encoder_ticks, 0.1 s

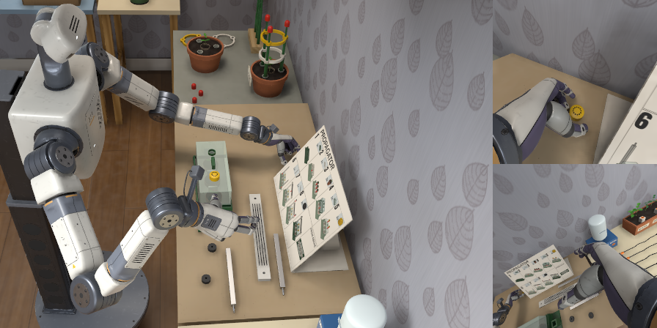R joints 37 49 10 113 -111 93 -104, 543 -328 1243, 29 77 -57, 86 -47 -19, 96, tips 15 -12 123, 24 105 124, 6 106 125, -10 40 66, -21 39 60. L joints 37 19 -23 49 10 -30 79, 768 302 810, 50 -44 -75, -66 -75 0, 42, tips 15 -8 125, 15 -86 125, 6 -44 74, -10 -41 66, -21 -39 60. Torso joints 759. Camera 522 -1214 2295, 3 71 -71, 100 2 7
2472,2602,2160,3337,783,3104,859,96,15,-12,123,24,105,124,6,106,125,-10,40,66,-21,39,60,2470,2260,1791,2605,2160,1708,2946,42,15,-8,125,15,-86,125,6,-44,74,-10,-41,66,-21,-39,60,759

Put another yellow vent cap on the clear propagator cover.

2471,2602,2160,3337,783,3104,859,96,15,-12,123,24,106,124,5,106,125,-10,40,66,-21,40,60,2475,2252,1791,2570,2157,1736,2942,26,15,-19,125,15,-74,125,6,-44,74,-10,-41,66,-21,-39,60,759
